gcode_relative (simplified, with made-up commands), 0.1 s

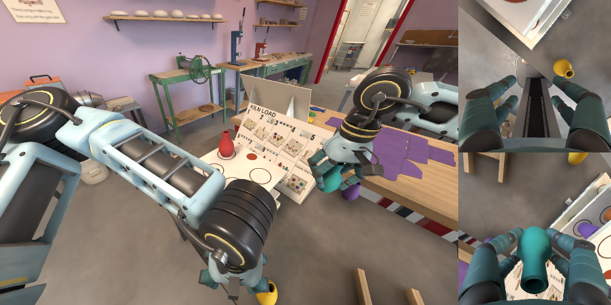R 421 -224 252, 0 -1 -100, 1 100 -1, 31, tips 19 -24 130, 19 24 131, -19 23 131, -19 -24 131. L 222 5 170, 0 1 -100, -1 -100 -1, 55, tips 18 35 131, 19 -36 131, -19 -36 131, -19 36 131. Base. Camera 138 6 554, 77 7 -63, 9 -100 0

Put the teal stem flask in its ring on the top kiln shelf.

T1 G91 G1 X4.5 Y23.0 Z3.4 A0.0 B0.0 C0.0 S16.5
T2 G91 G1 X0.1 Y0.3 Z0.0 A0.0 B0.0 C0.0 S55.4
